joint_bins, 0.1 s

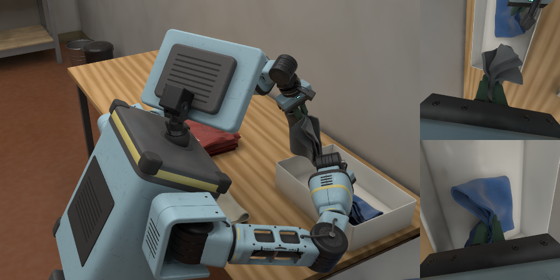R joints 105 19 -72 83 54 -80 -45, 662 -59 70, 46 13 -88, 85 23 48, 10. L joints 129 27 -68 88 73 -103 -32, 613 142 287, 43 1 -90, -90 -2 -43, 10. Torso joints 353. Base. Camera -221 -1114 1085, 32 80 -51, 92 -38 -2

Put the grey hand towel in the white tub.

127 127 128 126 127 129 127 0 128 128 128 128 128 128 128 1 128 128 128 128
